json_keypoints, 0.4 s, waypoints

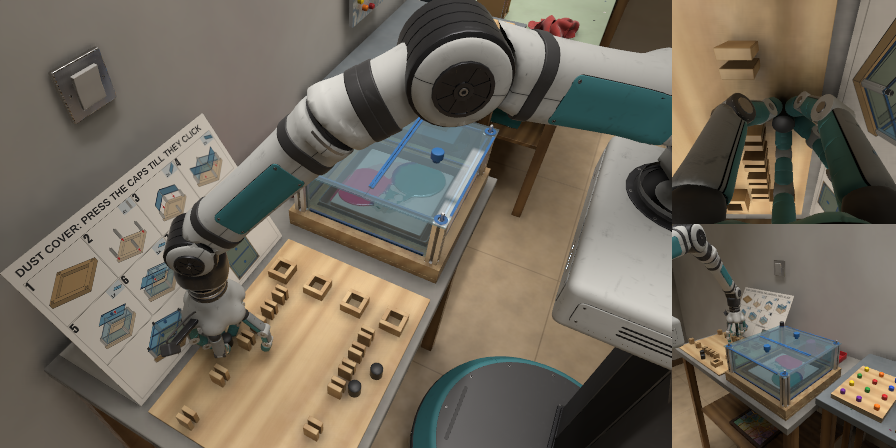R 617 341 16, -1 0 -100, 60 -80 0, 18, tips 0 -17 148, 16 -6 148, 10 13 148, -11 14 148, -68 -22 147. Base. Camera 238 626 777, 33 -59 -73, -87 -49 0
{"arm": {"points": [618.1, 340.8, 135.7, 606.1, 355.8, 15.8, 628.8, 325.3, 15.7], "thumb": [0.0, -16.9, 148.0], "index": [15.6, -5.5, 147.7], "middle": [9.7, 13.2, 147.8], "ring": [-10.7, 14.1, 148.2], "little": [-68.1, -22.1, 146.8]}, "base": [0.0, 0.0, 0.000]}

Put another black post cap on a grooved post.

{"arm": {"points": [617.1, 340.7, 151.4, 610.5, 350.5, 31.4, 624.4, 331.7, 31.4], "thumb": [0.0, -12.1, 144.7], "index": [11.6, -3.5, 144.7], "middle": [7.9, 10.4, 145.9], "ring": [-5.8, 9.3, 145.0], "little": [-68.3, -21.7, 146.0]}, "base": [0.0, 0.2, 0.000]}
